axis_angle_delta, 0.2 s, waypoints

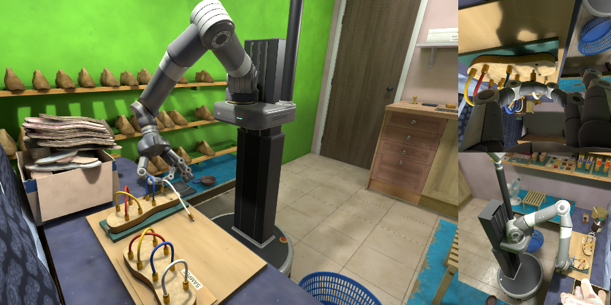R 505 51 102, 13 58 -81, -97 23 1, 0, tips 0 -13 160, 30 94 177, 0 6 162, -30 95 176. Base. Camera 861 732 498, -66 -66 -36, -71 70 3

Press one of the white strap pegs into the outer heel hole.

position: 0.0 0.0 -0.1; rotation: -0.81 0.06 -0.59 0.1; thumb: 0.0 1.6 -1.1; index: 0.0 0.0 0.0; middle: 0.0 -2.4 -1.7; ring: 0.0 0.0 0.0
base: 0.0 0.0 0.0
